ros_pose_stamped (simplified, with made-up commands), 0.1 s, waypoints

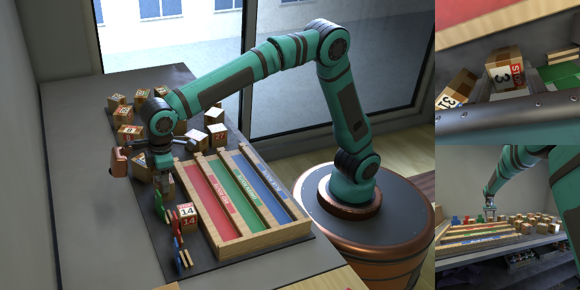R 785 350 60, 0 0 -100, -27 96 0, 50. Camera 677 1324 852, -4 -83 -56, -100 5 0
pose: {position: {x: 0.7848, y: 0.3504, z: 0.0601}, orientation: {x: -0.136, y: 0.991, z: -0.002, w: 0.000}}
gripper: {position: 0.0495}

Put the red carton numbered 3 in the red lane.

pose: {position: {x: 0.7845, y: 0.3512, z: 0.0770}, orientation: {x: -0.136, y: 0.991, z: 0.000, w: -0.002}}
gripper: {position: 0.0469}
